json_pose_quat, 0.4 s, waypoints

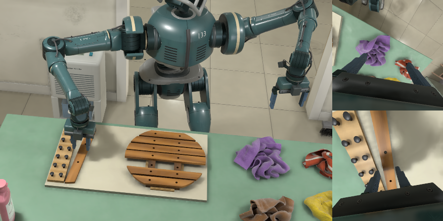R 399 -454 842, -2 -1 -100, 28 96 -2, 43. L 437 338 1018, 0 0 -100, 0 100 0, 110. Base. Camera 1766 -457 2218, -73 18 -66, 18 98 6
{"right": {"position": [0.399, -0.454, 0.842], "rotation": [0.010, -0.143, -0.990, 0.007], "gripper": 0.043}, "left": {"position": [0.437, 0.338, 1.018], "rotation": [0.000, 0.000, 1.000, 0.000], "gripper": 0.110}, "base": [0.000, 0.000, 0.000]}

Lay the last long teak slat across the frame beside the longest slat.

{"right": {"position": [0.400, -0.452, 0.815], "rotation": [0.001, -0.170, -0.985, 0.000]}}
